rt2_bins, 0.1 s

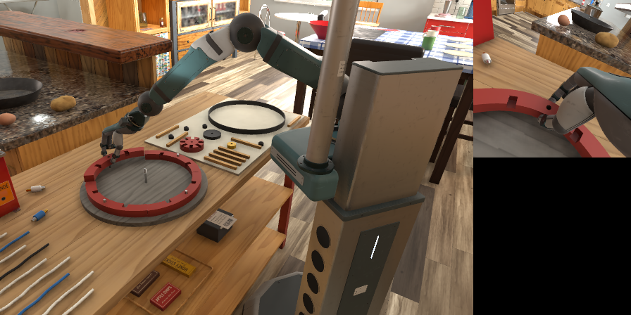R 382 644 50, -21 30 -93, 82 58 0, 12, tips 16 28 124, 15 65 125, 7 45 62. Base. Camera -662 643 617, 80 -34 -49, -37 -93 5

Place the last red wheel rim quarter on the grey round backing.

0 128 128 126 127 126 132 255 128 128 128 128 128 128 128 128 128 128 128 128
